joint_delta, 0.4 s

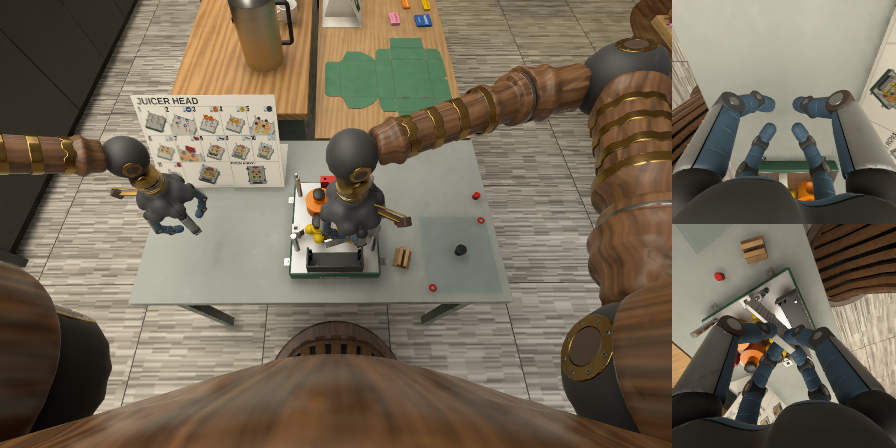R joints 29 83 -107 136 73 -87 1, 399 -39 237, 1 -6 -100, -30 95 -6, 34, tips 0 -27 178, 13 0 179, 0 26 178, -13 0 178. L joints 71 98 -131 122 73 -52 -81, 478 420 129, 0 0 -100, 71 70 0, 42, tips 0 31 178, 31 0 179, 0 -31 179, -31 0 179. Torso joints 468. Base. Head 0 64. Camera 98 2 891, 44 0 -90, 0 -100 0

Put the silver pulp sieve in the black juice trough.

R439433464426445499657485t500514493i478500486m501479489r520500487 L499499500501498500502500t500499500i500500500m500500500r500500500 T501 B500500500
